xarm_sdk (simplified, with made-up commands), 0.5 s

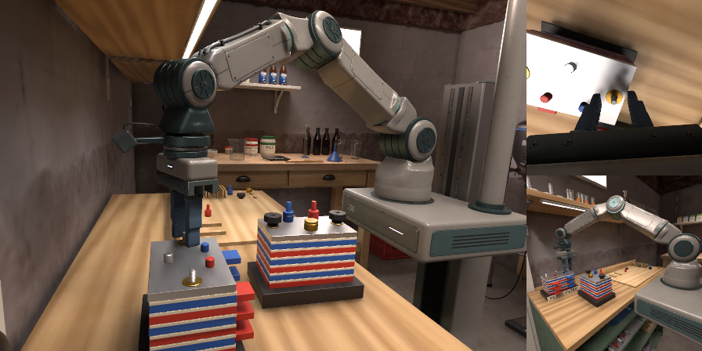R 653 251 999, 0 0 -100, 39 -92 0, 36. Base. Camera 680 756 1180, -28 -95 -17, -96 27 4
arm.set_servo_cartesian([653.2, 251.1, 998.9, -179.9, -0.3, 22.9])
arm.set_gripper_position(280)
base.move(0.0, 0.0, 0.0)

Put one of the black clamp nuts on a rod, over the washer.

arm.set_servo_cartesian([649.2, 248.6, 1018.7, -179.9, -0.3, 22.9])
base.move(0.2, 0.0, 0.0)
